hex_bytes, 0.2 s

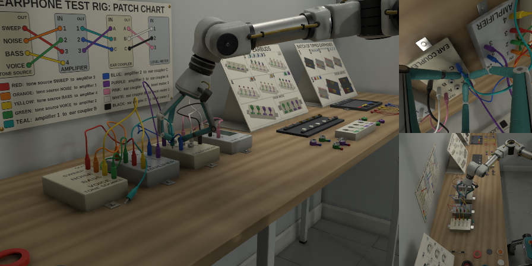R -75 279 963, -37 93 6, -92 -37 14, 20, tips 0 -17 167, 14 8 168, -14 8 168. Base. Camera 318, 0 25 97, 100 0 0

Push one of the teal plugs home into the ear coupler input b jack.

800800800800800800E2A800800800800800800800800800800800800
